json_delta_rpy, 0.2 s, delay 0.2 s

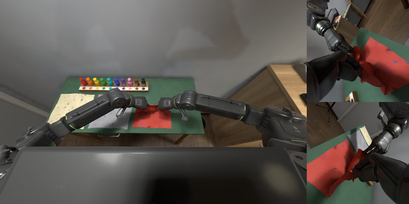R 392 -58 900, 30 -1 -95, 3 100 0, 0, tips 16 42 102, 22 48 106, 5 41 103, -8 36 47, -18 35 43. L 397 64 901, 30 0 -95, 2 100 0, 0, tips 13 -42 100, 19 -46 105, 5 -44 103, -8 -36 47, -18 -35 42. Base. Head 0 62. Camera 118 0 1492, 47 0 -88, 0 -100 0

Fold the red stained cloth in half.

{"right": {"position": {"x": -15.0, "y": -0.6, "z": -8.1}, "rotation": {"roll": 0.2, "pitch": -6.4, "yaw": 0.0}}, "left": {"position": {"x": -14.1, "y": 0.9, "z": -7.4}, "rotation": {"roll": -0.4, "pitch": -6.4, "yaw": 0.1}}}
